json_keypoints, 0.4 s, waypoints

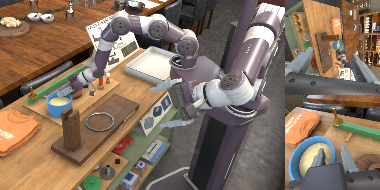R 592 -461 86, 80 -25 -55, -37 -92 -12, 41. L 501 221 453, 44 -68 -59, 1 -65 76, 94. Base. Camera 914 716 947, -47 -67 -58, -85 52 9
{"right": {"points": [495.7, -430.7, 151.7, 602.8, -433.3, 89.8, 580.2, -489.2, 82.8]}, "left": {"points": [447.5, 302.5, 523.8, 501.0, 184.0, 496.4, 500.3, 258.5, 410.1]}, "base": [0.0, 0.0, 0.000]}

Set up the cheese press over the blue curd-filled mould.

{"right": {"points": [502.0, -431.9, 147.9, 609.2, -434.9, 85.9, 586.2, -490.5, 78.6]}, "left": {"points": [447.9, 303.7, 524.5, 500.9, 184.9, 497.3, 500.0, 259.1, 410.7]}, "base": [0.2, 0.1, 0.001]}
